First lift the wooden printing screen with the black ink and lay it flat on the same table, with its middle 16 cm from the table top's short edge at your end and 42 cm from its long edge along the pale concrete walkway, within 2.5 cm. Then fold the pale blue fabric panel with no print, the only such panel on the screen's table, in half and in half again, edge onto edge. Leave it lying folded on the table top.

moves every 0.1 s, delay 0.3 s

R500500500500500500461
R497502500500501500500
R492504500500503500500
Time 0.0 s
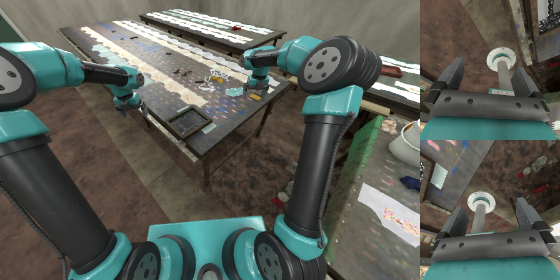C551 R558613418500600500600500508094 L405618384501600500600499508094

R484508499500506500500
R476512498500509500500
R468516498500511500500
R461519498500514500500
R459520498500516500500
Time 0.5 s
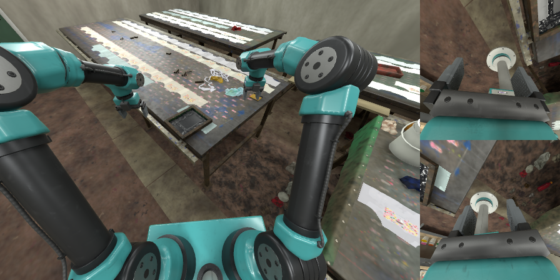C551 R552616418500600500600500500055 L405618384501600500600499508094

R458522498500516500500
R458521498500516500500
R457522498500516500500
R457521497500516500500
R457522497500517500500
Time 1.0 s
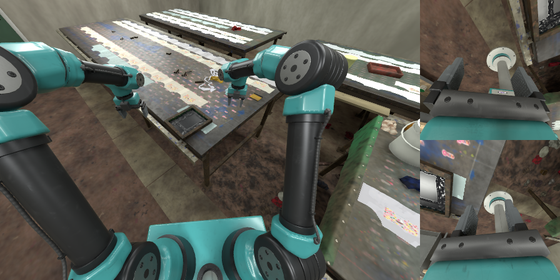C551 R529627417500600500596500471055 L405618384501600500600499508094

R457521498500517500500
R457522498500516500500
R457523498500515501500
R457524498500514501500
R459526498500512500500
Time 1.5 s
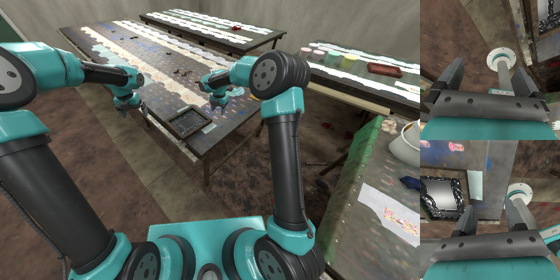C551 R506639415501600500582499443055 L405618384501600500600499508094

R459528497501510500500
R464527498501506500500
R471525498500503500500
R479520499
R486514499
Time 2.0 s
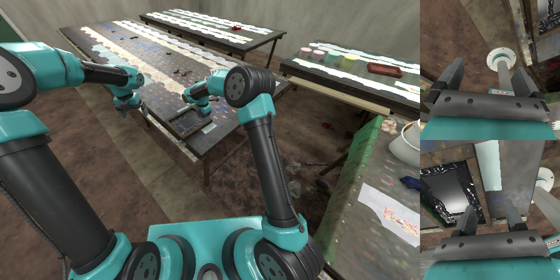C551 R484653414500600500569500427055 L405618384501600500600499508094

R494507500
hold
R500500500
hold
hold
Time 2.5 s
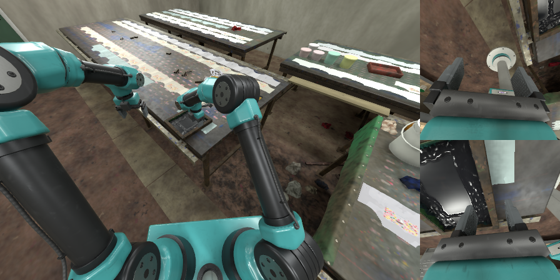C551 R477660414500600500568500427055 L405618384501600500600499508094

R499502499
R497505498
R495512497
R493519496
R494524496500499500500
R496526497
R499523499
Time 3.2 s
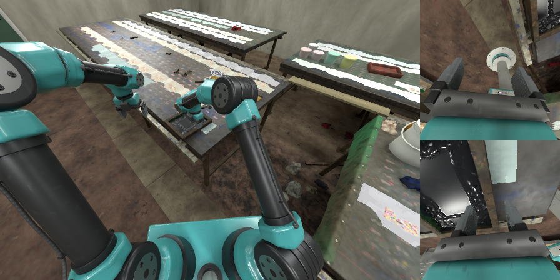C551 R475665412500600500568500427055 L405618384501600500600499508094

R500515499
R500508500
hold
hold
R500500500500500500460
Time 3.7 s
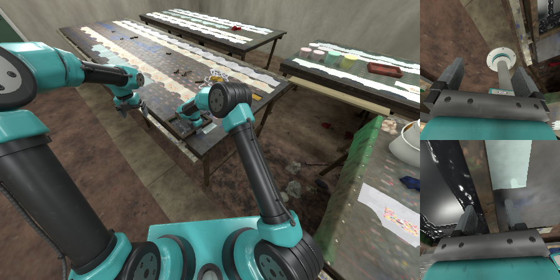C551 R474675412500600500569500427055 L405618384501600500600499508094

R500500500500500500460
R500500500500500500460
R500500500500500500460
hold
hold
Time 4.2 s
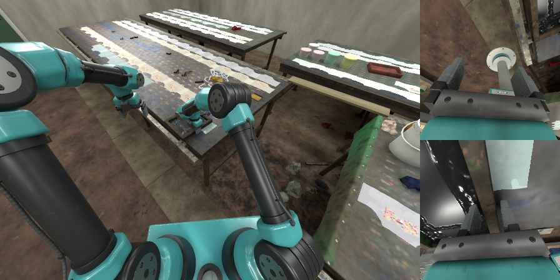C551 R474675412500600500569500427031 L405618384501600500600499508094

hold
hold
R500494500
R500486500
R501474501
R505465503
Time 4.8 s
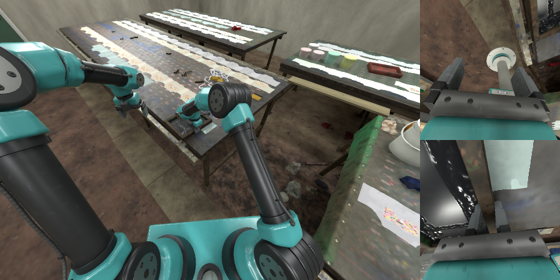C551 R474675412500600500569500427021 L405618384501600500600499508094

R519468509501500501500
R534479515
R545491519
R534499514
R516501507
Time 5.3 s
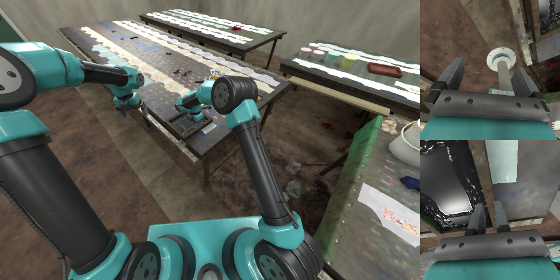C551 R480660414500600500569500427012 L405618384501600500600499508094

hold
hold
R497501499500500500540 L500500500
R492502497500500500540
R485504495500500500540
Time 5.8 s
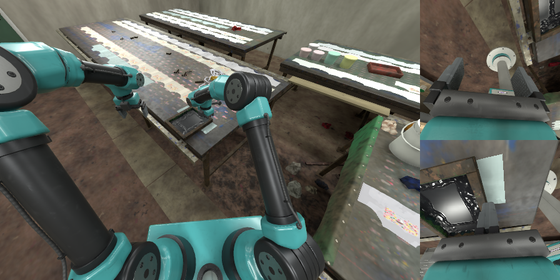C551 R491659419500600500569500427000 L405618384501600500600499508094

R480506493500500500540
R478507492500500500534
R478506493
R483505495
R490503497
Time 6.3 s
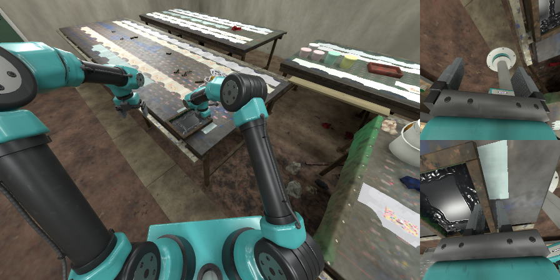C551 R484661417500600500569500427035 L405618384501600500600499508094

R495501498
R498500499
hold
hold
R500505500
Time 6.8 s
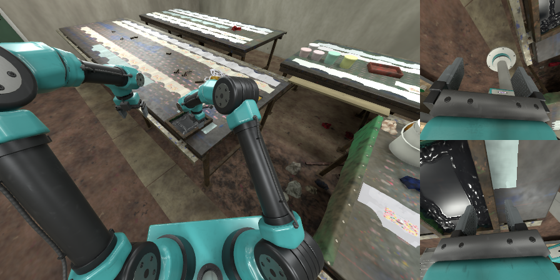C551 R478663414500600500569500427055 L405618384501600500600499508094

R500512500
R500522500
R500527500
R500524500
R500516500
R500507500
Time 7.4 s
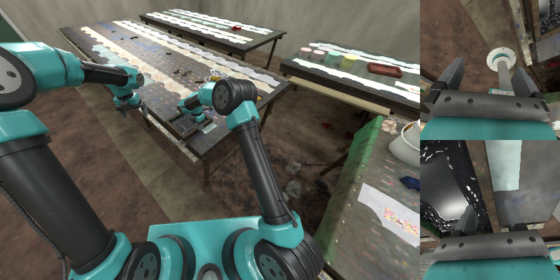C551 R478670414500600500569500427055 L405618384501600500600499508094

hold
hold
hold
R500500500500499500460
R500500500500499500460
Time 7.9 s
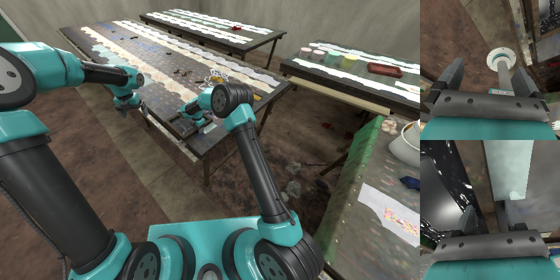C551 R478676414500600500569500427055 L405618384501600500600499508094

R500500500500500500460
R500500500500500500460
R500500500500500500465
hold
hold
hold
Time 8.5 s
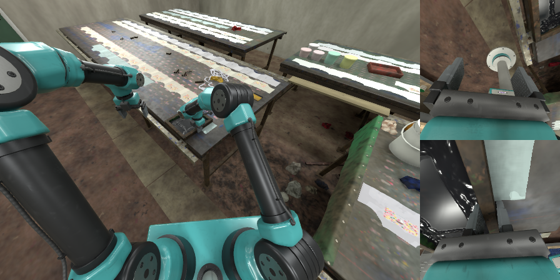C551 R478676414500600500569500428021 L405618384501600500600499508094

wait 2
R500497500
R500494500
R500487501
R500482501
R500478501
R499479500501500501500
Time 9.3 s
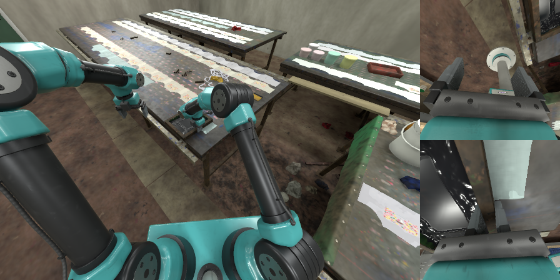C551 R478674414501600499569499428021 L405618384501600500600499508094

R499484500
R500491500
R500496501
hold
hold
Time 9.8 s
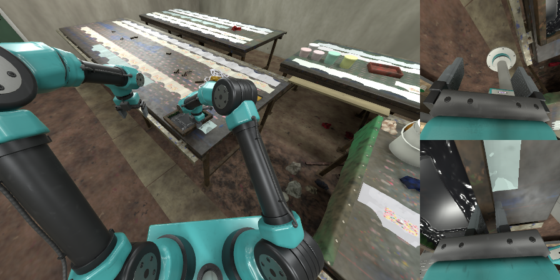C551 R478665414500600499569499428021 L405618384501600500600499508094

R500499500501500501500
hold
hold
R505499503
R511499505
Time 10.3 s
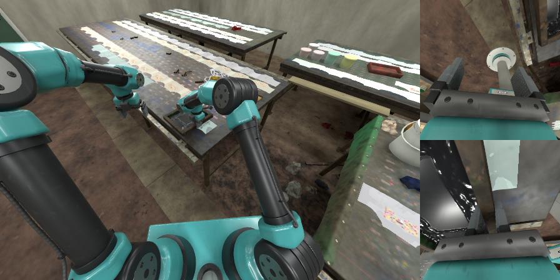C551 R478664414500600500569500428021 L405618384501600500600499508094

R521499509
R530498513
R539498517
R543498519
R546499520
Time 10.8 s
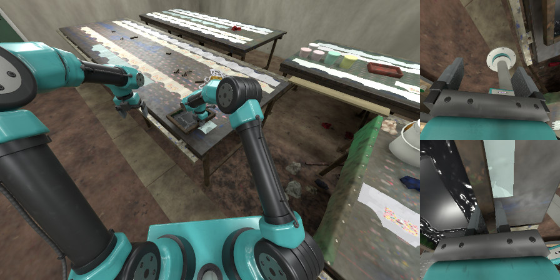C551 R487664418500600499569500428021 L405618384501600500600499507094

R546499519
R546498520
R547498520
R546498520
R546499519
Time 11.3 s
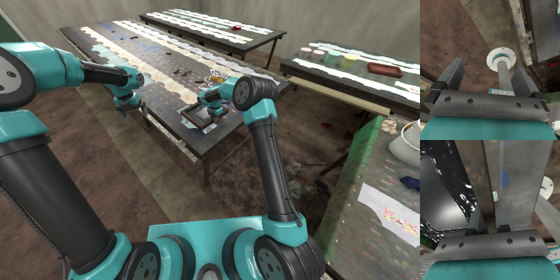C551 R511664429500600499569500428021 L405618384501600500600499508094

R546499520
R546500520
R543504519501499501500
R540510517
R527519512
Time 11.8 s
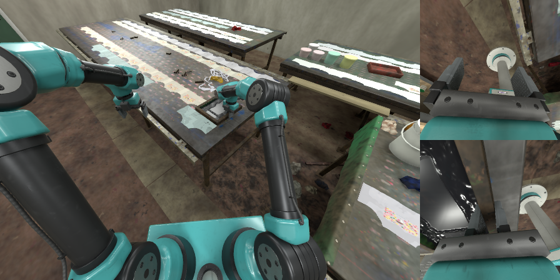C551 R536664439500600500570500428021 L405618384501600500600499508094

R513526506
R504523502
R501515500501500500500
R499506500
hold
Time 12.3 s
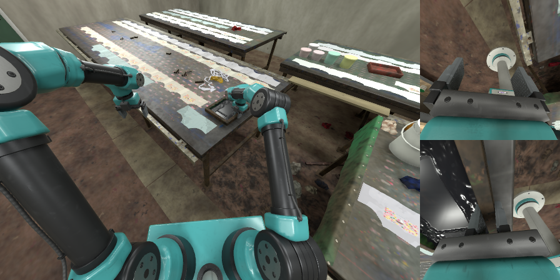C551 R549674445500600499570500429021 L405618384501600500600499508094

R500500500
hold
R500500500500500500534 L501500501500500500460
L504503504500502500460
L509506508500504500460
L518510515500508500463
R500500500 L525514522500511500500
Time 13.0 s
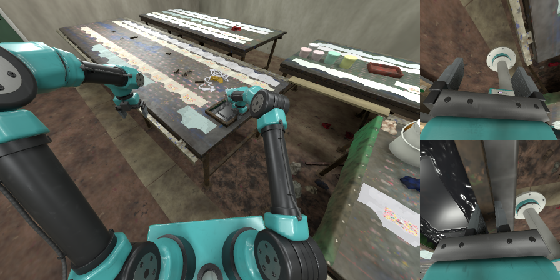C551 R549676445500600500570500429028 L405618385501600500600499507086

R500496501 L532520528500514500500
R500489500 L536522532500516500500
R500480500 L538523534500517500500
R501472500 L538523533500518500500
R505465500 L538523533501518500500
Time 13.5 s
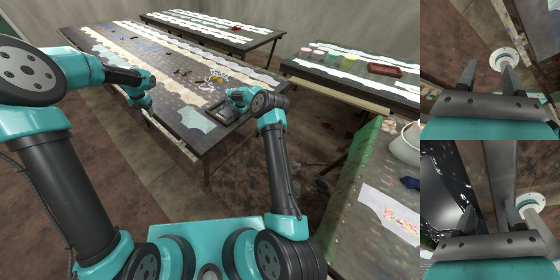C551 R549674445500600500570500429055 L418626395501600500599499488044

R510464500 L537522533501517500500
R520468500 L537523533500517500500
R528475500 L538523533500517500500
R531480500 L537523532501516500500
R527483500 L537524533501515500500
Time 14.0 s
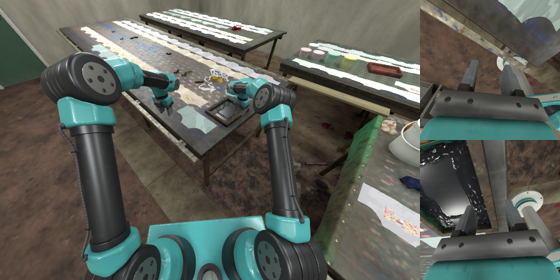C551 R552658445500600500570501429055 L438638414500600500590499456044

R520489499 L536526532500513500500
R513494500 L535527531500510500500
R506497500 L531525527500507500500
L525523522
L518517516501501500500
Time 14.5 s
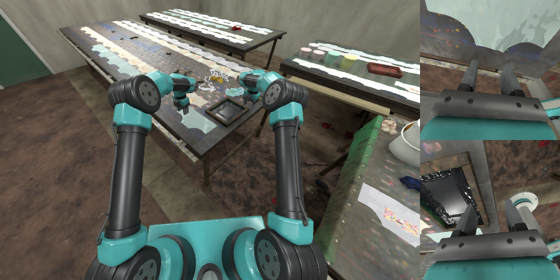C551 R565649445499600500570501429055 L458651432500600499574499433044

L511511510
R500499500 L505505505
hold
hold
hold
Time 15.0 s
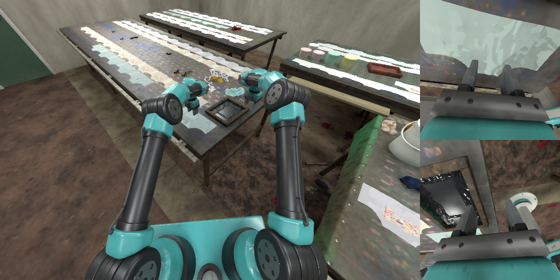C551 R566648445500600500570500429055 L469661441500600500571500429044

L500505500
L500510500
L499518500
L498525500
L499529500
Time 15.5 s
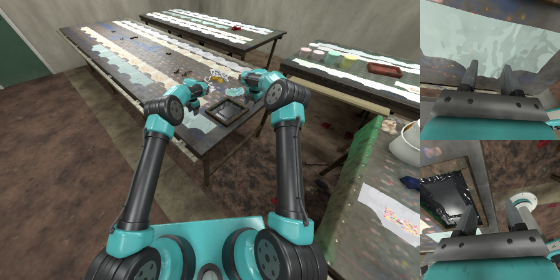C551 R566648445500600500570500429055 L469663441500600500571500429044

L500526500
L500520501
L499512501
L500506500
hold
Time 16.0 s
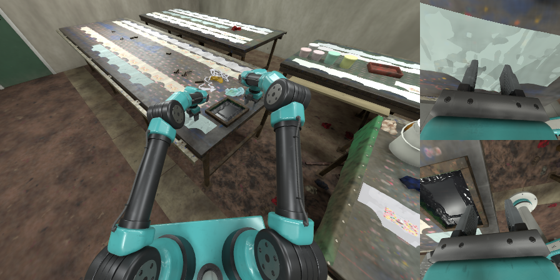C551 R566648445500600500570500429055 L468676441500600500571500429044

L500500500
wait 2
L500502500
L500503500
L500504500
hold
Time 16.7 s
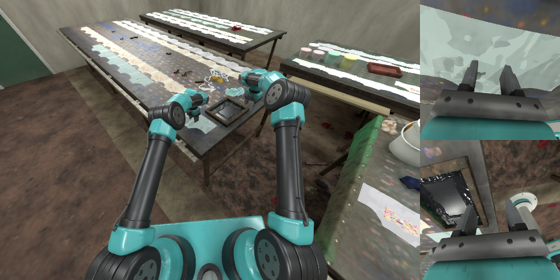C551 R566648445500600500570500429055 L468678441500600500571500429044

hold
L500504500500500500497
hold
L500504500500500501497
hold
L500504500500500500497
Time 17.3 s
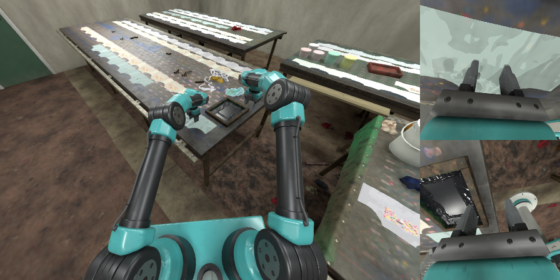C551 R566648445500600500570500429055 L468678441501600500571500429042

hold
L499504500500500500497
L499503500
L499503500500500501497
L500504500
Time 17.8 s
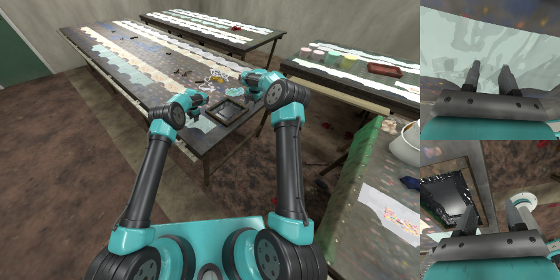C551 R566648445500600500570500429055 L468678441501600500571500429036

L500504500500500500497
hold
L499504500500499501497
hold
L499503500500500500497
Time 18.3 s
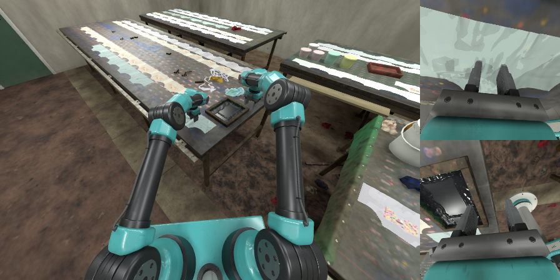C551 R566648445500600500570500429055 L468678441501600500571500429031

hold
L499504500500500500497
hold
L500504500500500501497
hold
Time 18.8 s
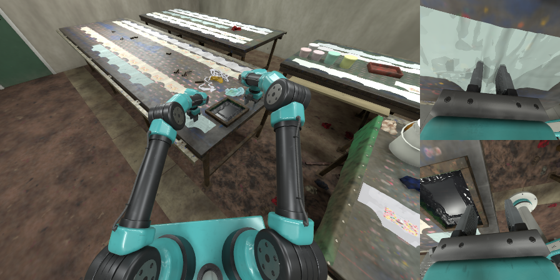C551 R566648445500600500570500429055 L468678441501600500571500429024

L500504500500500500497
L499503500
L499503500500500500497
L499504500
L500504500500500501497
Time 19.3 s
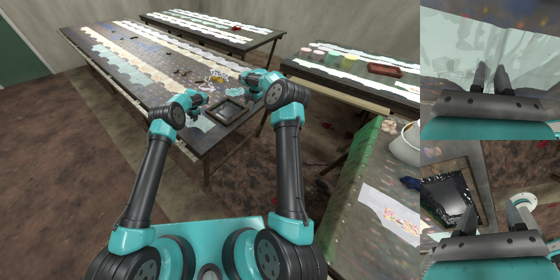C551 R566648445500600500570500429055 L468678441501600500571500429019

hold
L500504500500500500497
hold
L499503500500500500497
hold
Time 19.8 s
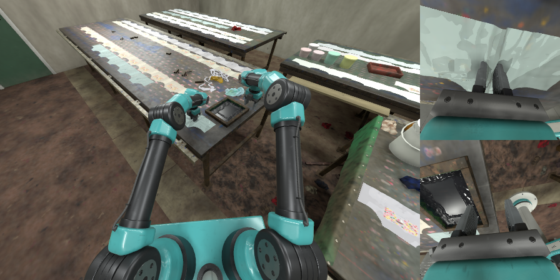C551 R566648445500600500570501429055 L469678441500600500571500429013

L499504500500500501497
hold
L500504500500500500497
hold
hold
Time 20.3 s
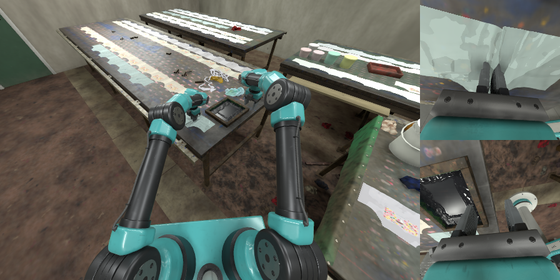C551 R566648445500600500570500429055 L468678441500600500571500429006

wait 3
L500498500
L500494499
L501486499
L501479498
L501471498
L502466497
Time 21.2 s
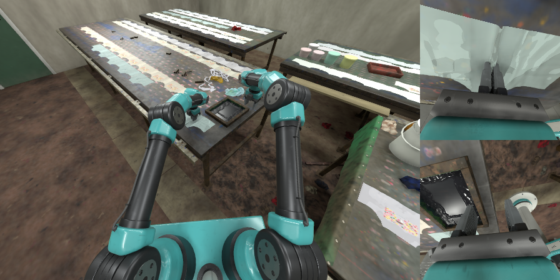C551 R566648445500600500570500429055 L468676441500600500571500429002

L505464496
L507464494499499500500
L509466490
L512468487
L516470484
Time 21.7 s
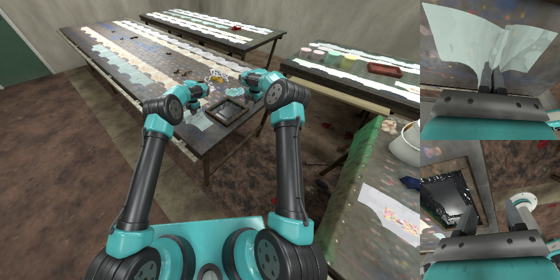C551 R566648445500600500570500429055 L470659440500600500571500429002

L518475482
L521478479
L522482477
L524486475
L523490476
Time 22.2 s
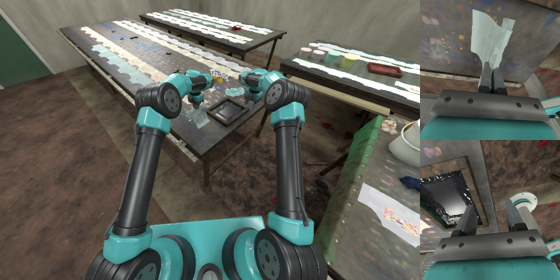C551 R566648445500600500570500429055 L478643431500600500571500430002

L521491479
L517493483
L512495488
L508498493
L504499497
